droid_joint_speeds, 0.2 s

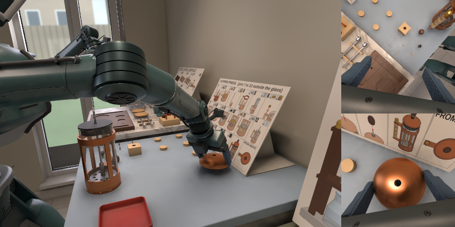R joints 95 19 -122 70 -86 35 19, 638 -74 39, 42 27 -87, 57 -82 2, 92. L joints 118 92 -83 120 -61 98 -23, 325 342 309, 21 -36 -91, -86 -50 0, 98. Torso joints 360. Base. Camera 325 -680 367, 26 93 -24, 96 -29 -6

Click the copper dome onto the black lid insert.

[0.33, 0.24, 0.26, 0.48, 0.43, 0.72, -1.29, 0.21, 0.00, 0.00, 0.00, -0.01, 0.00, 0.00, 0.00, 0.11, 0.000, 0.000, 0.000, 0.00]
